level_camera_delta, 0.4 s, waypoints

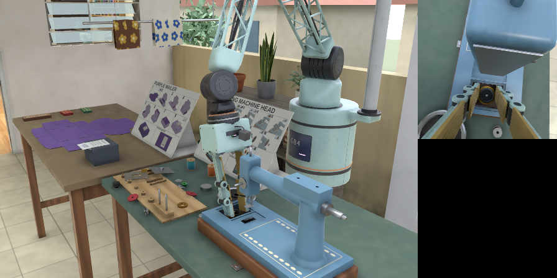R 74 531 977, 14 97 -21, -82 0 -57, 40. Base. Camera 610, 0 32 95, 100 1 0

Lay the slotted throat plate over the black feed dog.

R495458506501474509500
